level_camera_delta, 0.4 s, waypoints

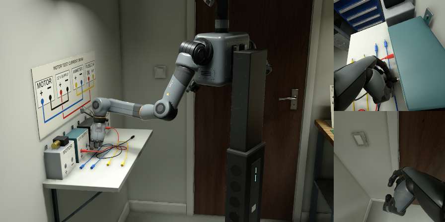R 130 499 2262, -64 76 9, 30 14 95, 11, tips 18 27 108, 26 65 109, 6 44 75, -13 40 67. L -382 647 1666, -23 88 41, -13 -44 89, 0, tips 17 -33 108, 25 -55 110, 6 -45 64, -14 -43 56. Base. Camera 1611, 0 27 96, 100 1 0

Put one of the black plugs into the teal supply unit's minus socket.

R499500500500500500501t500500500i500500500m500500500r500500501 L497500502500500500499t503489495i499511493m500500500r500500500 B500500500
